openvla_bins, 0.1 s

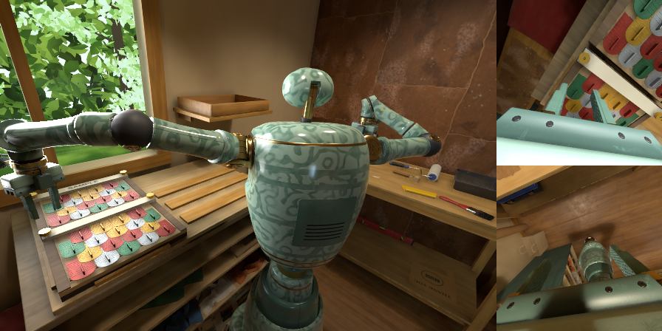R 562 -93 1126, -7 91 40, 65 34 -68, 110. L -569 123 622, -6 92 38, 34 -34 88, 44. Base. Camera 567, 6 -92 -40

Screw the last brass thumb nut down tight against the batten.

128 128 128 128 128 128 255 134 126 125 128 127 127 102 128 128 128
